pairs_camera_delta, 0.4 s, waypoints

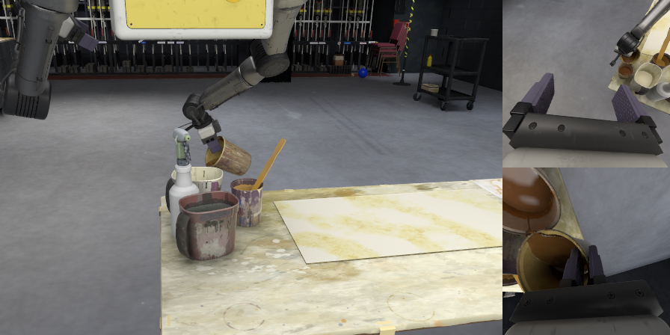R -129 -73 1560, 36 77 52, -15 -51 85, 12. L -503 -401 1322, 58 26 77, 52 61 -60, 94. Base. Camera 665, 2 -94 -35

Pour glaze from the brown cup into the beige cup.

R: position x=-2 y=-4 z=-1 rotation rx=+0.5 ry=+0.6 rz=-1.6 grip=-11 | L: position x=+0 y=+1 z=+1 | base forward=+0 left=+0 turn_left=+0.0
